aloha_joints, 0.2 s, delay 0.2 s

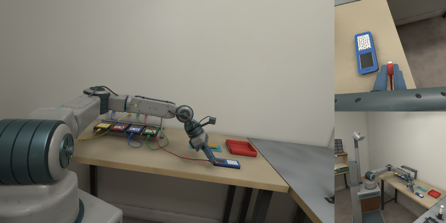R joints -35 87 -86 103 77 48 18, 579 -264 48, 10 -62 -78, -99 -15 0, 11. Torso joints 479. Base. Camera -110 -335 401, 89 38 -25, 41 -91 9
[-0.606, 1.519, -1.507, 1.803, 1.347, 0.837, 0.307, 0.10, 0.479, 0.000, 0.000, 0.000]

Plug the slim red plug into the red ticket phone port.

[-0.782, 1.372, -1.530, 1.998, 1.482, 0.777, -0.111, 0.00, 0.480, 0.000, 0.000, 0.000]
